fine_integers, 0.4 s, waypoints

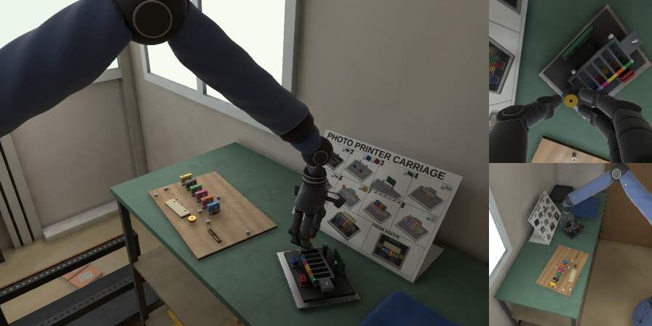R -52 -1081 75, 0 1 -100, -45 89 1, 27, tips 0 -25 176, 15 24 178, -15 24 178. Base. Camera -692 -567 736, 79 -39 -47, -45 -89 -1
-5172,-108070,7526,-7264,30554,120,2692,0,-2529,17625,1517,2403,17796,-1517,2422,17773,0,0,0

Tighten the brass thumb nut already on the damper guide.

-4968,-107996,6743,-13793,28168,-54,2655,0,-2537,17622,1517,2367,17801,-1517,2374,17777,0,1,1
